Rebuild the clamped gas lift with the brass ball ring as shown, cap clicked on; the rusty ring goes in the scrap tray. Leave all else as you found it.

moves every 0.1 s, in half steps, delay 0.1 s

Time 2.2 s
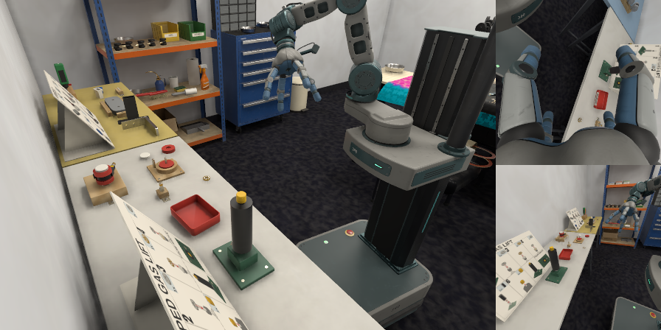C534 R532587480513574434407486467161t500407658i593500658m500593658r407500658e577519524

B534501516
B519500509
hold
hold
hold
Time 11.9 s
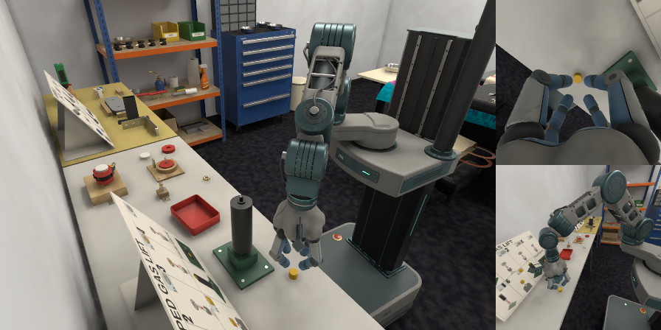C534 R528639367500600500443500582036t500473657i527500657m500527657r472500658e548537426

hold
hold
hold
Rt500497502i505500502m500503502r495500502
Rt500481506i522500506m500519506r480500505
Rt500460506i565500500m500543506r435500499
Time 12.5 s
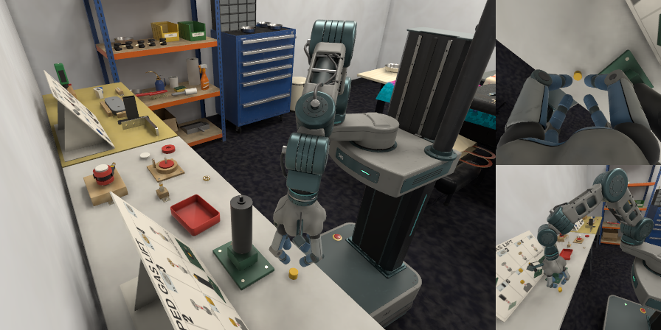C534 R528638367500600500443500582056t500462661i539500661m500537661r462500661e548536426

Rt500446500i576500490m500557500r424500490
Rt500453495i566500482m500549495r433500482
Rr462500483
Rt500488496i517500490r483500489
Ri514500489m500505498r487500490
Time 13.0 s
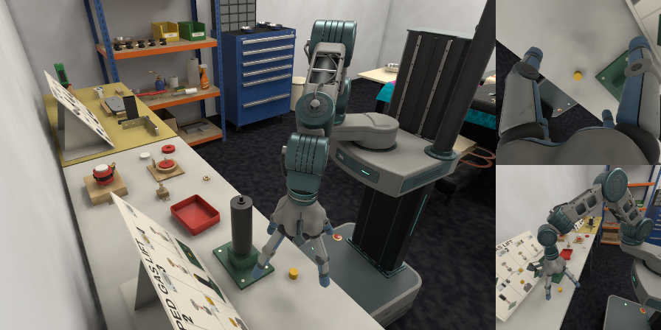C534 R528638367500600500443500582161t500408658i614500647m500591658r386500646e548536426

Rr490500492
R495494504499500502500t500512500m500489499
R491484513494498506500
R485474519491496509500t500511500m500489500
R484470521490496510500t500510499m500489499
